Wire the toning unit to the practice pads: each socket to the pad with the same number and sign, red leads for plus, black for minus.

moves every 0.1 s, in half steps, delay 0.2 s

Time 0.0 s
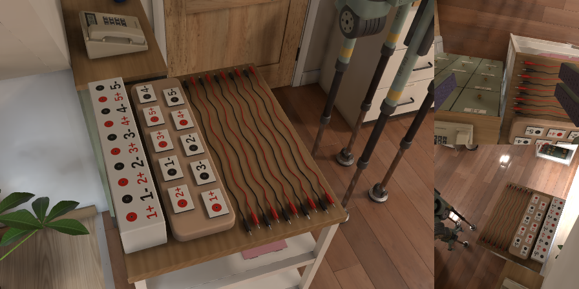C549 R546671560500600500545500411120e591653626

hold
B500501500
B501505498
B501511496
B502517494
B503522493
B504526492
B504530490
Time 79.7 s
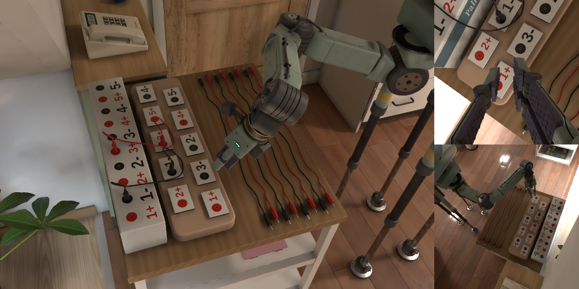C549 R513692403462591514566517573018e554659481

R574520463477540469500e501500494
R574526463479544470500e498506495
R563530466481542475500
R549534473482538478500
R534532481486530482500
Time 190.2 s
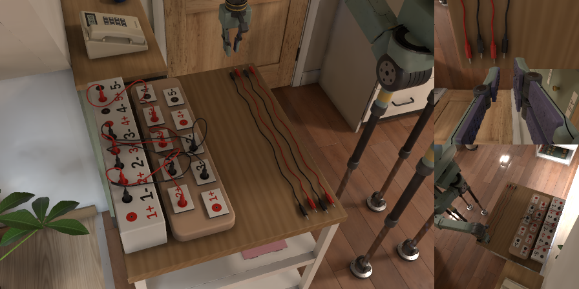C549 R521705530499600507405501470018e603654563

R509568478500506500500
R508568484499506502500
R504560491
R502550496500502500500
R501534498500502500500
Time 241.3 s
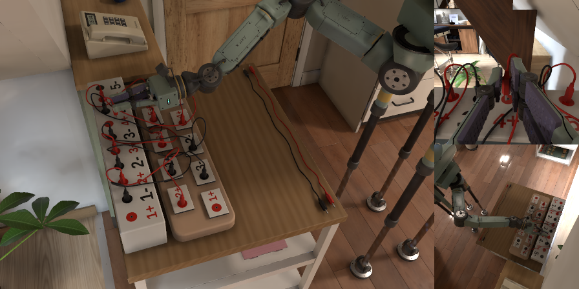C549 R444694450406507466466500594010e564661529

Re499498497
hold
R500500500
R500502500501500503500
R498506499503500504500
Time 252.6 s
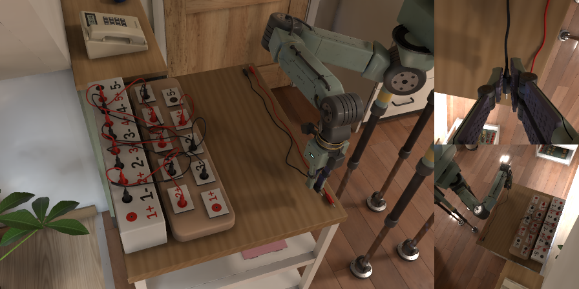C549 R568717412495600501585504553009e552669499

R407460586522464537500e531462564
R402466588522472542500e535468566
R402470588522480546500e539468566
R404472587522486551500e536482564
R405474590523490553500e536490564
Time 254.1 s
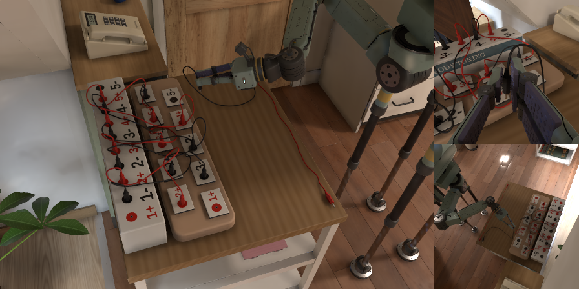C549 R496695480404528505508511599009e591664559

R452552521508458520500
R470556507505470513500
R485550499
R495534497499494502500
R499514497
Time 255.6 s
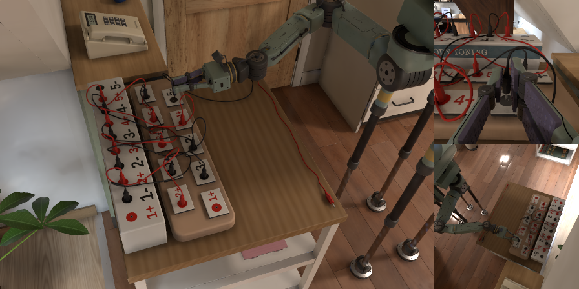C549 R481710488406509468468499595009e603693570

R496506500
R498506499
R500508500
R500512500
R500516500
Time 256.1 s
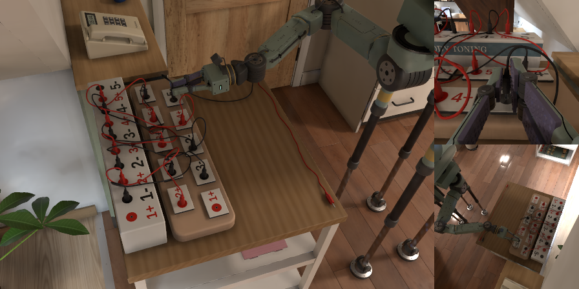C549 R480712488406509468468499595009e602694569

R501514498
R501518498
R501518498500500496500
R499522497
R499524497501500494500
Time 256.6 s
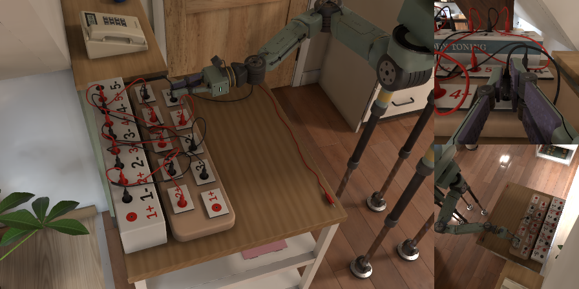C549 R480714488405508468468498595009e603697569

R499528497502500492500
R499532497
R499534497
R499532497501498489500
R497538496
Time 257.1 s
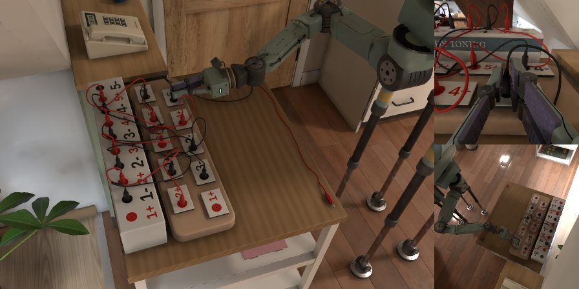C549 R480715488405509469469498595009e602698569

R497542496
R497546496
R497544496
R496506500500500500500
hold
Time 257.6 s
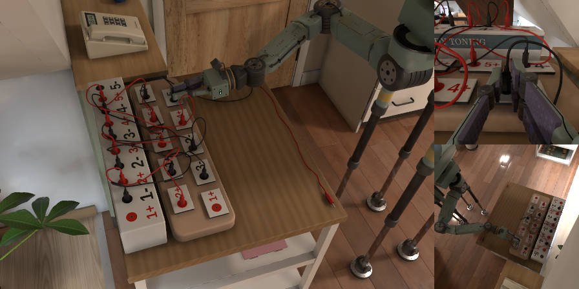C549 R480717488405509469468498595010e602699569

R496504498
hold
hold
hold
R496500498
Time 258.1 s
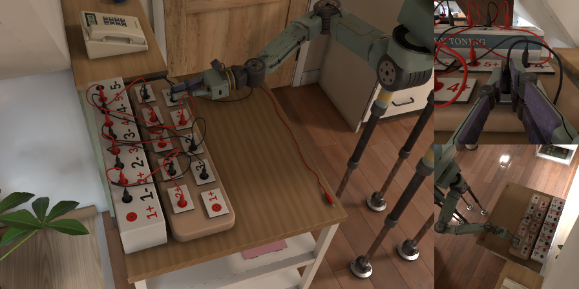C549 R480717488405509469468498595009e602699569

R496496498
hold
hold
R500500500500500500500
hold
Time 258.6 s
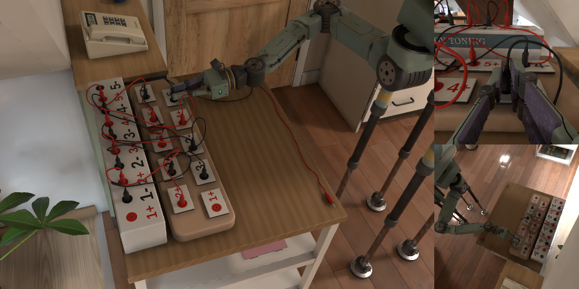C549 R480717488405510469469498595009e602698569

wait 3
Re499486502
Re492468498
Re487452496
Re488444497
R500500500500500500510e487450494
R498498499500500500508e493470496
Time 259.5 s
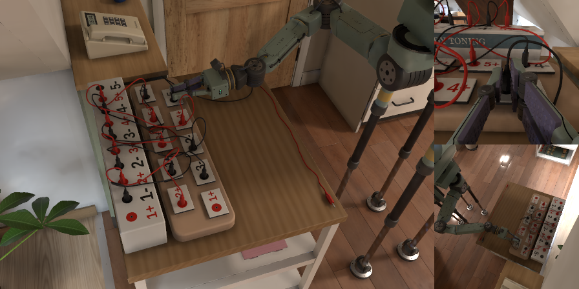C549 R480717488405509469469498595009e601692569

R498496499e496486498
hold
hold
R504502502
R513498504500498500500
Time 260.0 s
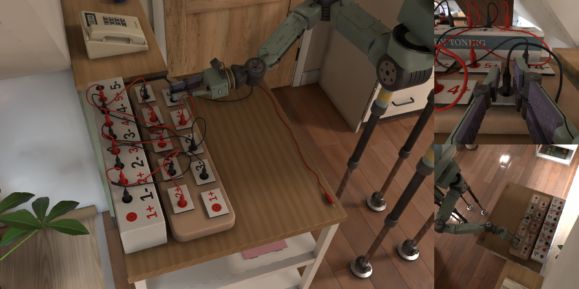C549 R479716488405509469469498595017e599685568

R531488510501496498500
R539478512503488495500
R536472509508470488500
R530470508514456485500
R529468510517450484500
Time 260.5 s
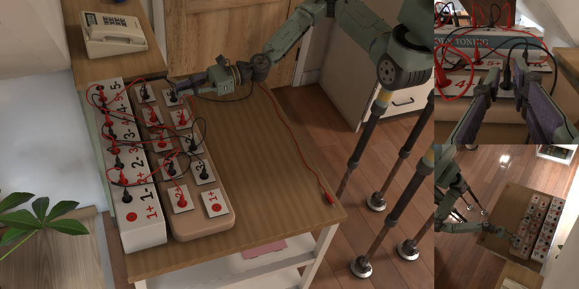C549 R485714490407511465465498594017e605681570

R529466510519448483500
R528466511521450484500
R531464515523450485500
R533462518524452487500
R540460524526454488500
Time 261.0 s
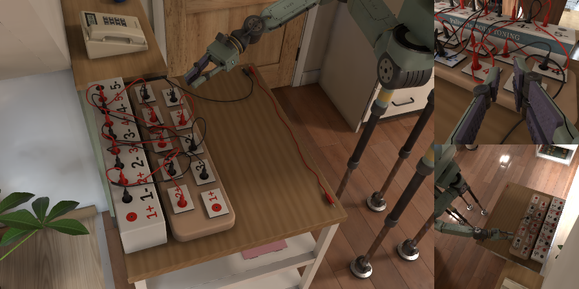C549 R493706492432531434429493570017e614669572

R546460533530456488500
R554462544534460485500e494450479
R562466559539464483500e497462483
R567474568544468483500e502480492
R566486574545474484500e501492498
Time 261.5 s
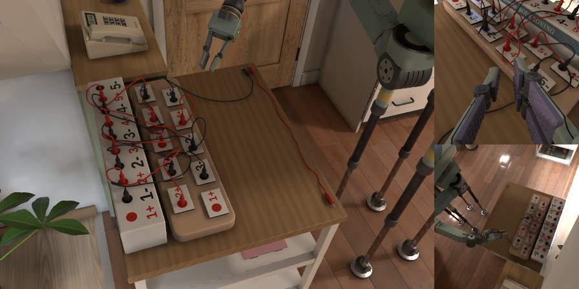C549 R504696500466556425407490534017e612659568

R563498575547476485500e500498500
R556508572550476489500e498500499
R551514565551476491500e494502499
R545518558550474493500e496504500
R540524551548472497500e502490496
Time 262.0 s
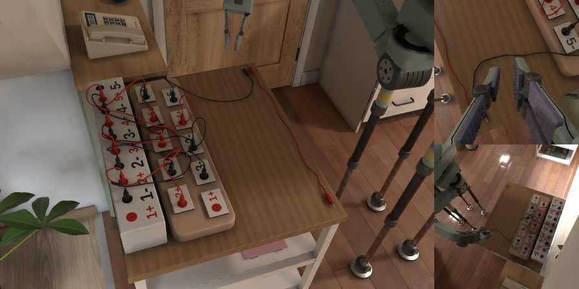C549 R521692519491586449400494507017e614656568

R535530546548470501500
R528532538546470502500e512484497
R520532528540472504500e503506504
R511530519531478504500e500512504
R505522509521486503500
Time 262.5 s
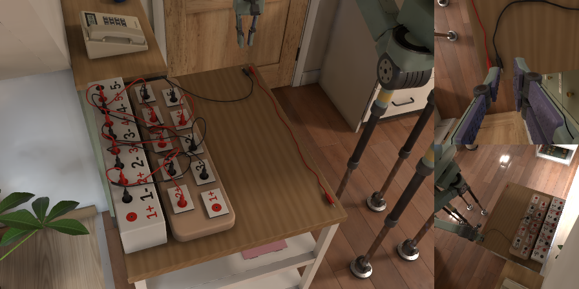C549 R532699532500599489402498481017e616654567

R503512504513492502500
hold
hold
hold
R503514495500498500500
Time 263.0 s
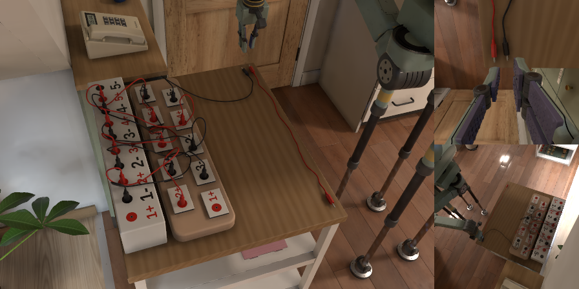C549 R533703534498600507405500469017e616655568

R505530489500496500500
R506548483497494501500
R507558481497494501500
R508566484498492499500
R505566489498492499500
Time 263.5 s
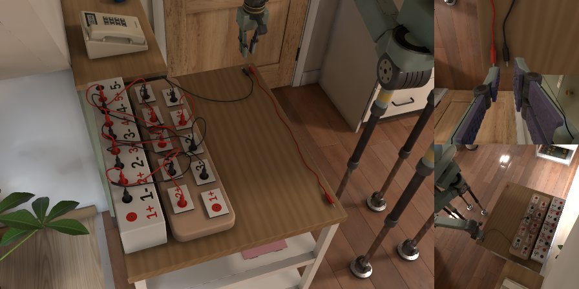C549 R534709532498600506406500467017e616657569

R502562492500494500500
R502552496500496500500
R501536498
R500524500
hold
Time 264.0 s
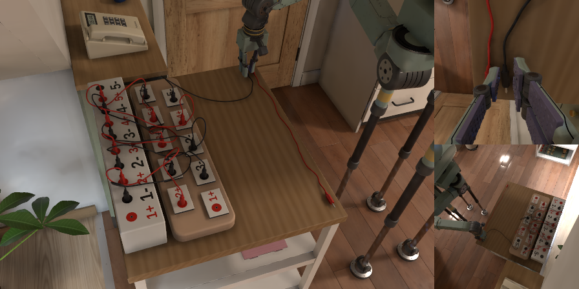C549 R535725529498600505408500461017e615665571

hold
hold
hold
hold
hold
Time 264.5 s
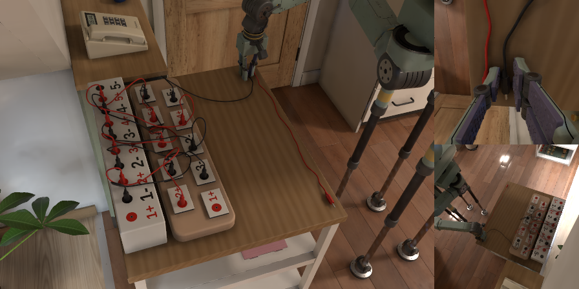C549 R535728529498600505408500461017e615667571

R500506500500500500483
hold
hold
hold
hold
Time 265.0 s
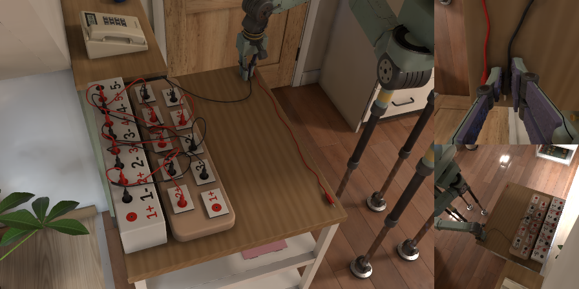C549 R535728529497600504408499461012e615667572

hold
hold
hold
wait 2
R502500501502500496500
R504488497499500493500
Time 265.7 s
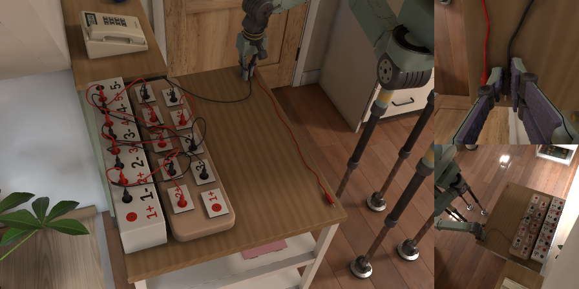C549 R535728529497600504408499461010e615667572

R498466490494502486500
R485436475483506472500
R469414458473508460500
R451410445466512457500
R439416442464518460500
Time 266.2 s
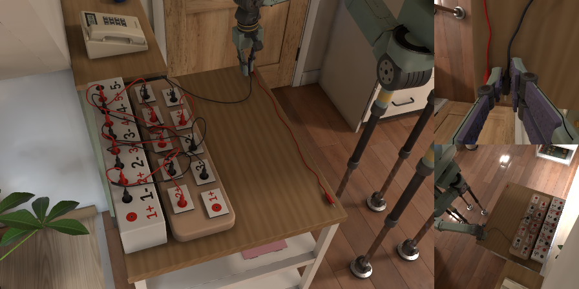C549 R533719526512599496407509463010e610665569

R430430442461524466500e399506438
R424440441460528472500e415500437
R421450444460532483500e435504446
R419456447458536491500
R419464452457540497500
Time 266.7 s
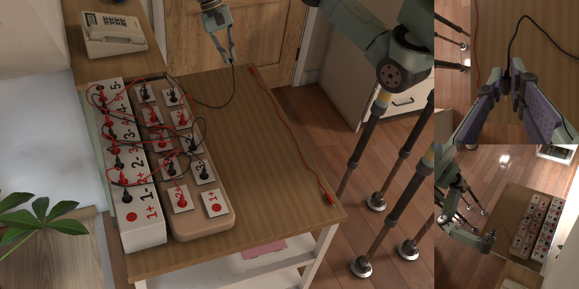C549 R516700511536583458407528474010e583664554

R417470455459542502500
R416474462463544508500
R416478466465544512500
R416480470466546515500
R415484474467548517500
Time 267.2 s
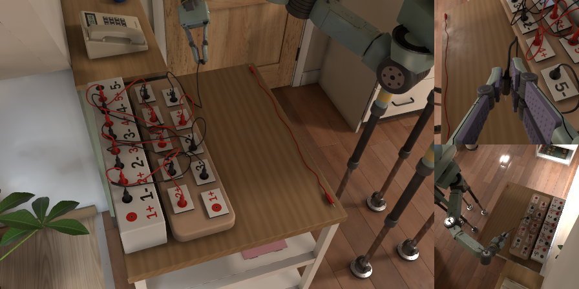C549 R495691499514562423402522499010e574671547

R413488478472550520500e524532532
R412490479475550519500e526530528
R413492482479552521500
R414496485481554522500
R415500488485554522500
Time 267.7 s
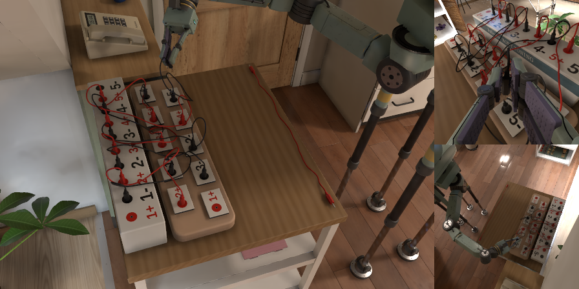C549 R472687492471539413407511536010e578679553

R413506487486556520500
R415508488489556519500
R419512487491554518500
R418516485493556519500
R426520484494554517500
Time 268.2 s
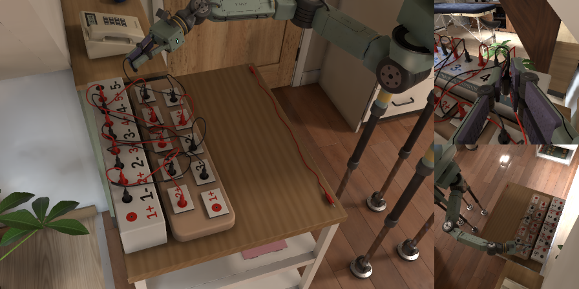C549 R450688489428521433433504574010e580685556

R434522486495548515500
R443520490498540513500e453414419
R455516496501524507500
R469514496
R483508498
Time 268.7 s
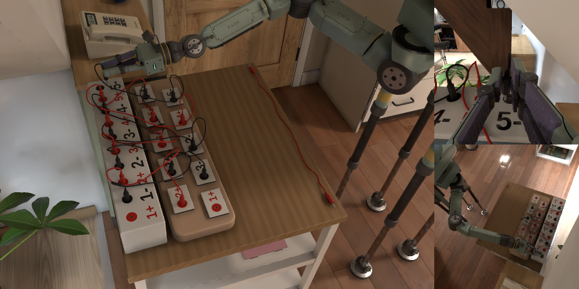C549 R432694485406508466466500594010e571667542

hold
R501500498
hold
hold
hold
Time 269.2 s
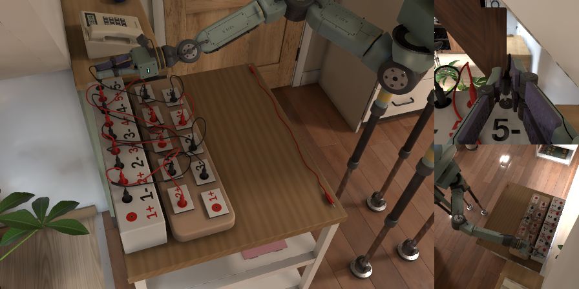C549 R429695484405507468468500595010e568667538

R500502500502500501500
R498508499505500503500
R498510499509500504500
R498510499
R498508499
R496506500
R496504500
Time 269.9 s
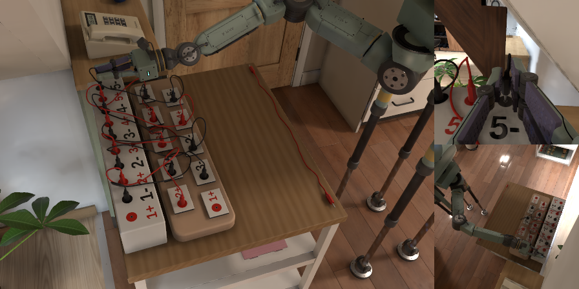C549 R429697484405507468468495595010e567668538

R498506499
R501510498
R500512500
R500514500
R500514500501500498500
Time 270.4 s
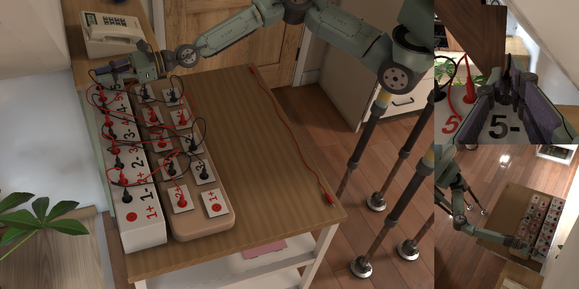C549 R428698484405506469468495595010e566670537

R500518500
R500518500502500496500
R498522499
R498524499503500495500
R498528499502500492500
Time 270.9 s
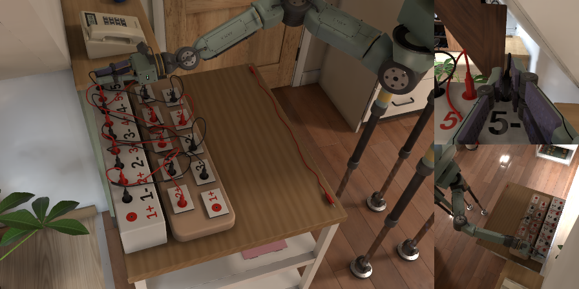C549 R428700484405506469468495595010e566672537

R498532499
R498532499502500492500
R499534497
R498538499
R498544499
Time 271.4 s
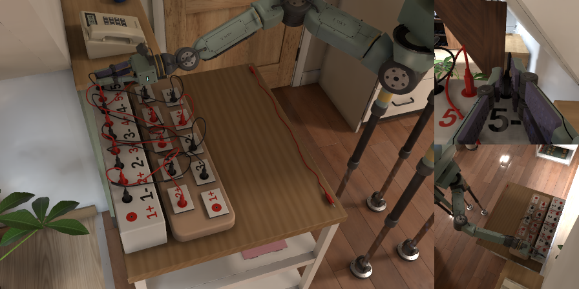C549 R428701484405508469469495595010e566671537

R498548499
R496552498
R496558498
R497556496
R499554497
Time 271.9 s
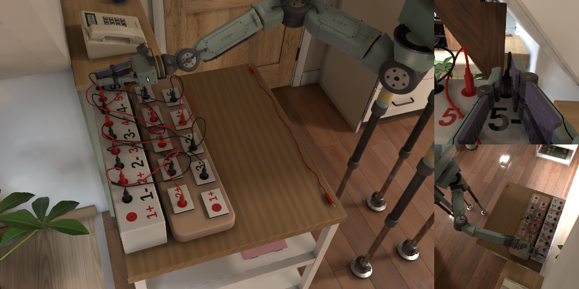C549 R428702484405507469469495595011e565673537

R499548497503500490500
R496508500500500500500
hold
hold
hold
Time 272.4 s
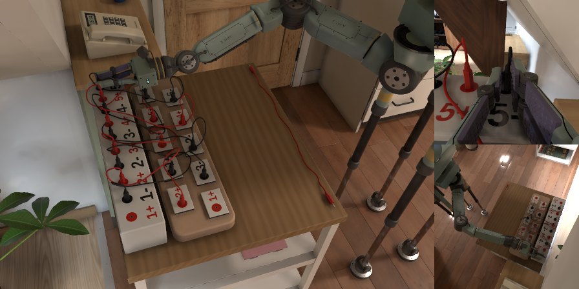C549 R428703484405507469469494595011e565674537

hold
hold
R498502499
hold
hold
hold
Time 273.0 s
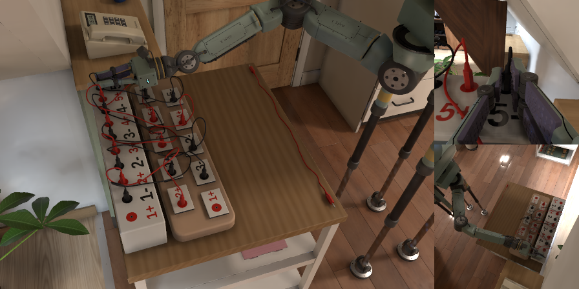C549 R428703484405507469468494595011e566674537

R500502500
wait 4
R498502499500500500510
R496506500500500500507
R496508500
hold
hold
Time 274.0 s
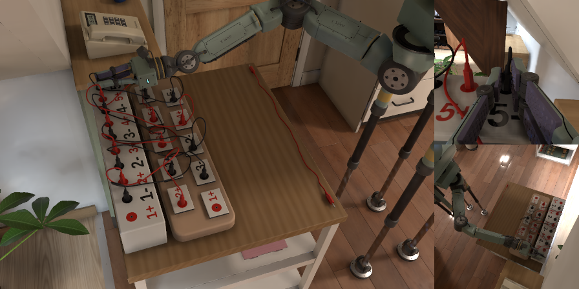C549 R428703484405507469468494595014e566674537

R502508501
R516504503498502499500
R538496509
R568480502487510498500
R596462485473522496500e544412519
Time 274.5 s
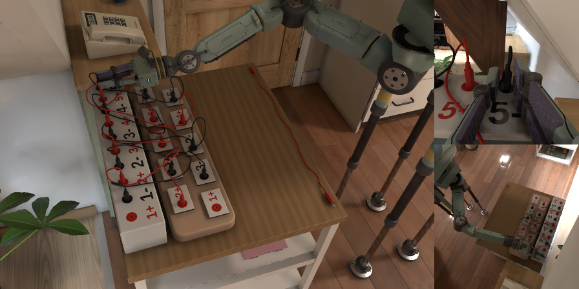C549 R429703484405507469469494595018e566673538

R610456467468532493500e540436519
R612466457467534491500e528484525
R612474448469532487500e516522528
R613476442472528484500e503520512
R611482436477524478500e493510496
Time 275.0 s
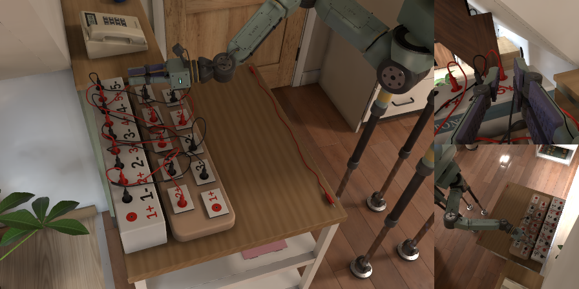C549 R455695478401507489490519598018e576660544

R612484434482520473500e487496485
R609490435485516466500e483490476
R613492433488512461500e476500473
R613496433490508453500
R611498432492506447500
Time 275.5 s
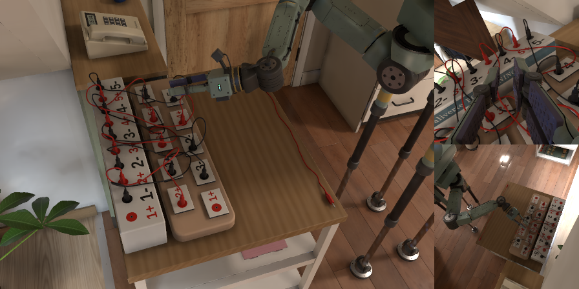C549 R484690461405530504515536592018e574662544

R608500434493504446500
R608502434493504446500
R604504437493506446500
R604504437492508443500e472482435
R606506438490512444500e478476436
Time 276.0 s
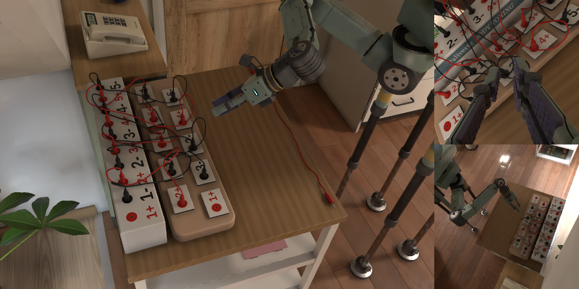C549 R513690444428569504535531588018e567658532

R606508438490516446500e477484433
R611510436488522447500e474496430
R612510434488526452500e475504432
R616512432487532458500e478506436
R614516431487538463500e482504440
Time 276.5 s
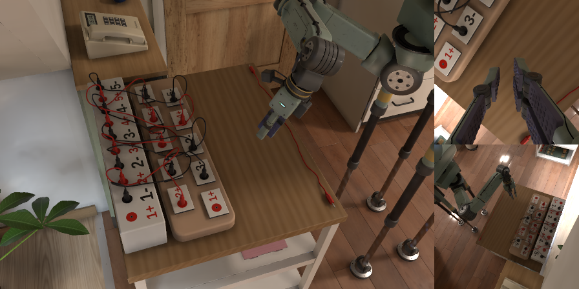C549 R540693428468595503559517579018e561655516

R614520431487542467500e487502445
R611522432488544474500e486510442
R604524437490544480500e487512445
R592530444492540485500
R569530458493534488500
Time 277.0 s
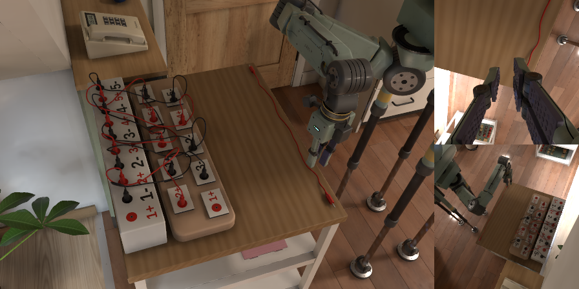C549 R570698410496600498586505551018e556656500

R544528474495524493500
R519520489495514496500
R506510496
hold
hold
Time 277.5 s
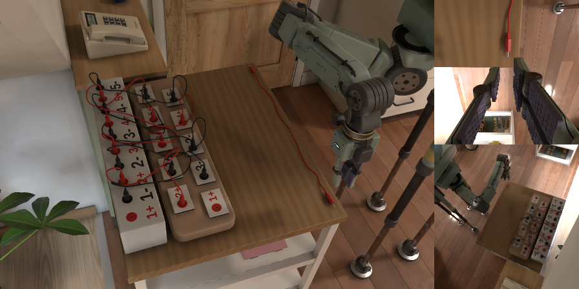C549 R582704402502600493595500531018e555657492

R499512506
R497526514
R495544524
R493556528e496522531
R495564524
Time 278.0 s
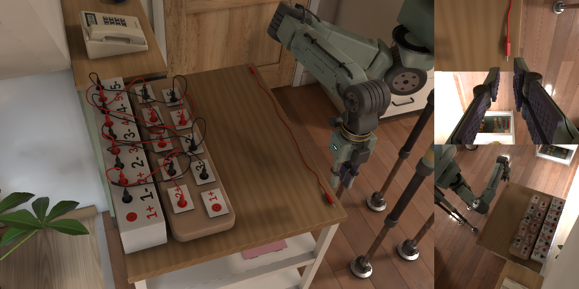C549 R582708404502600493595500531018e554659493

R496564518502498501500
R497560510
R500552504
R501538503
R500522500e499504502
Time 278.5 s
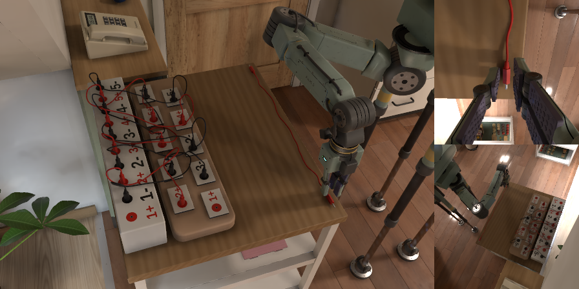C549 R581724409502600494595500531018e553666499

R500510500
hold
hold
R500504500501500498482
hold
hold
